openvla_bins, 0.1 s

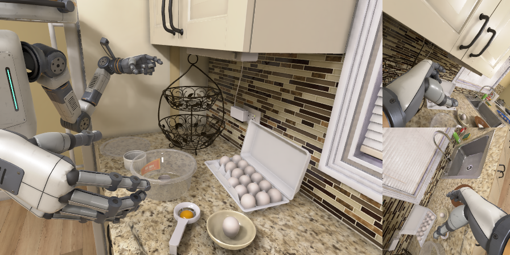R -104 45 323, 57 1 82, 68 55 -48, 96, tips 15 -12 123, 21 106 124, 4 106 125, -13 107 122, -28 104 102. L -158 -224 871, 54 46 -70, -83 44 -35, 58, tips 15 4 124, 15 -96 125, 6 -44 75, -10 -40 66, -21 -39 60. Camera 477, 3 -94 -34

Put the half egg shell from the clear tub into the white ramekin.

128 128 128 128 128 128 255 128 128 128 128 128 128 128 128 128 128 128 128 128 128 128 131 136 124 143 134 129 111 128 125 128 128 131 128 128 128 128 128 128 128 128 128 128
